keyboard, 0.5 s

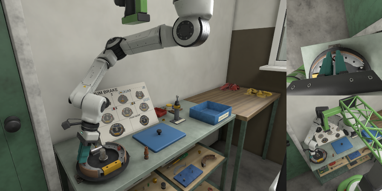R -258 426 556, -28 93 -23, -63 0 78, 12. Base. Camera 1313, -1 29 96, 100 3 0

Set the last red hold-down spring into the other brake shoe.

> f13 x12
